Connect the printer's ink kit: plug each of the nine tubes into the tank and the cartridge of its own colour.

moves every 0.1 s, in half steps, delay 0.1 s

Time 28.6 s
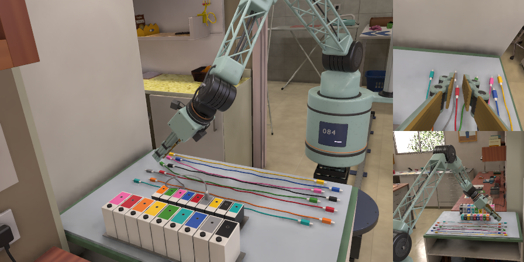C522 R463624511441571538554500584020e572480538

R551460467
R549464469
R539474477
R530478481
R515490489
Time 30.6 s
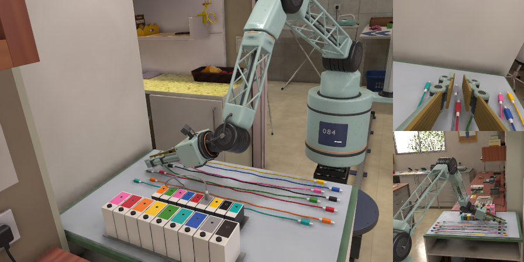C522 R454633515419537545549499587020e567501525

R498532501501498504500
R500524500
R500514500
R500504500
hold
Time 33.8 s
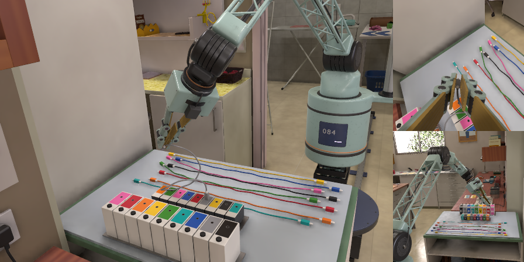C522 R472598479454580538587533537010e580481530

R536488431467522490500
R534486430467522490500
R534486430467522490500
R533488432467522490500
R533488432467522490500
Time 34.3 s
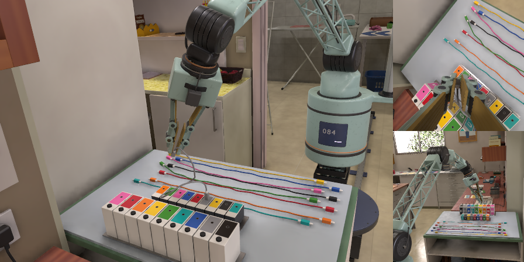C522 R482593459468593520595531506010e581481529

R534486430467522490500
R533486432467520490500
R534486430467520492500
R534486430467522492500
R534486430467522490500
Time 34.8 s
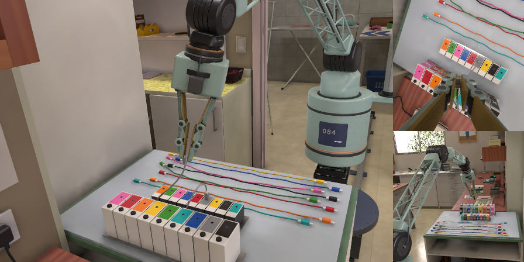C522 R491589440477597500595522480010e582479530

R533488432467522490500
R533488432467522490500
R536498429467522492500
R538516423469520492500
R534544430475514494500
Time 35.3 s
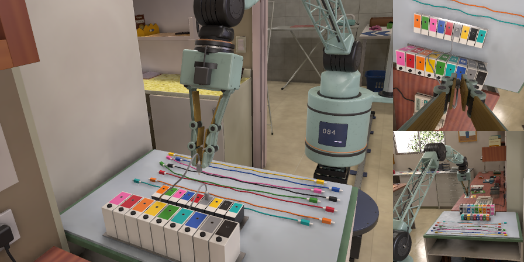C522 R500586423482596480591508459010e586476531

R525570451484508496500
R515586475
R506582491
R501566502
R499552504
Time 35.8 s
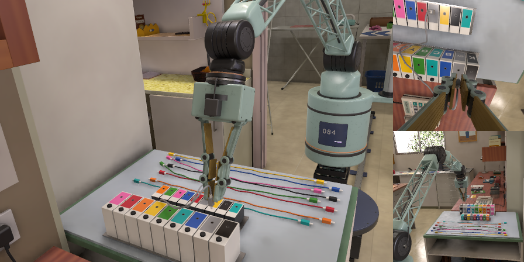C522 R505601412483594470588500452010e586481526

R500534502
R500514500
R501502502
hold
hold
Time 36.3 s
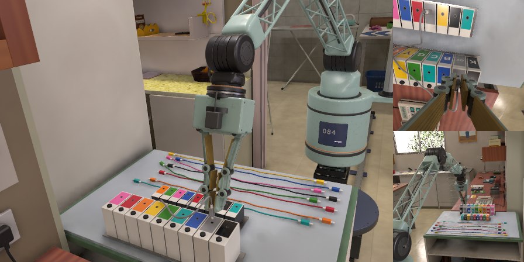C522 R505609412483594469588500452010e585483525

hold
hold
hold
R500500502
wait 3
R500506498
R499512498498500501500
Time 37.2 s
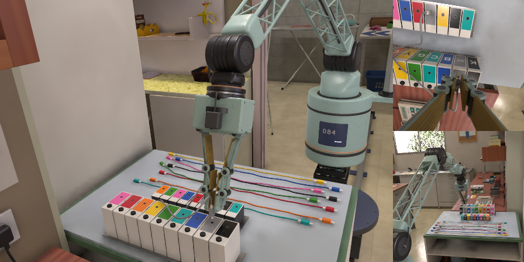C522 R505609412483594469588500452010e585483525

R499518498
R500516500
R500518500
R500522500502500499500
R498530500
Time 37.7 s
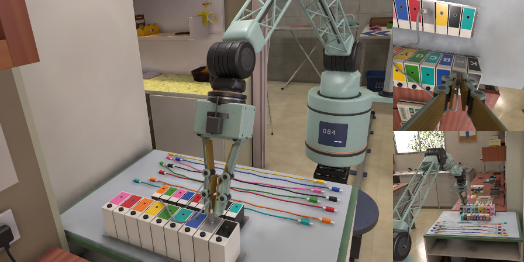C522 R505612412482593468588500452010e584484524

R499534498505500497500
R499538498
hold
R500514500
R500498500500500500500
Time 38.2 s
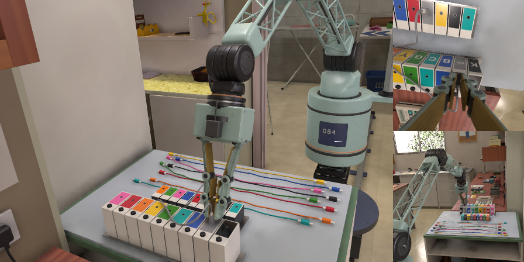C522 R505614412483593469588500452010e584485524

R501496502
hold
R500494500
hold
R500494500500500500510
